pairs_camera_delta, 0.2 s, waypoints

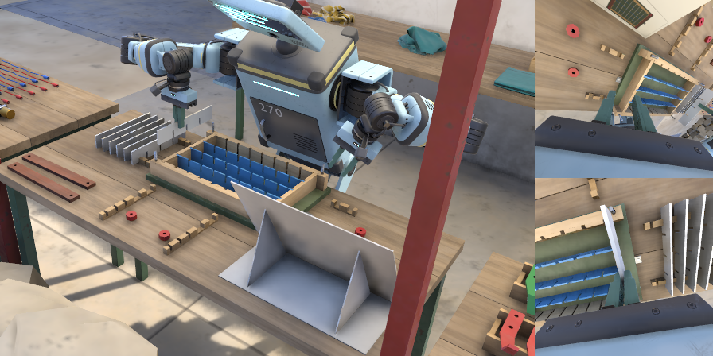R -281 -175 1860, -5 86 51, -81 -34 47, 4. L 190 -29 1538, -40 63 67, -81 -58 6, 30. Base. Camera 960, 5 -86 -51

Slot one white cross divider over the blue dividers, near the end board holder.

R: position x=+43 y=+17 z=-26 rotation rx=-0.2 ry=+0.1 rz=-0.2 grip=-3 | L: position x=+0 y=+0 z=+0 rotation rx=+0.0 ry=+0.0 rz=+0.0 | base forward=+0 left=+0 turn_left=+0.0
